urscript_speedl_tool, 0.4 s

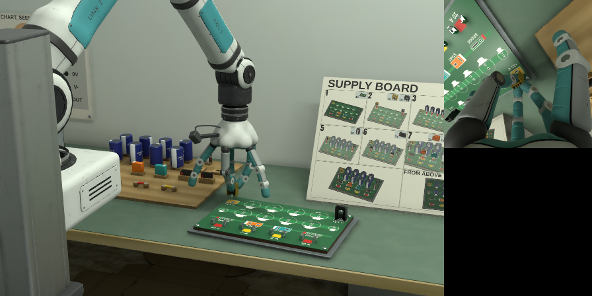R 19 550 1504, -2 100 -6, 43 6 90, 5, tips 0 -11 146, 89 -29 145, 6 8 146, -6 9 146, -90 -29 145. Base. Camera 607, 0 30 96, 100 1 0

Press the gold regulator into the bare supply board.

speedl(in_tool([-0.002, 0.000, 0.007, -0.02, -0.01, 0.07]), a=5)
rq_move(255)
set_thumb([0.000, 0.000, 0.000])
set_index([0.000, 0.000, 0.000])
set_middle([0.000, 0.000, 0.000])
set_ring([0.000, 0.000, 0.000])
set_little([0.000, 0.000, 0.000])
set_base([0.000, 0.000, 0.000])
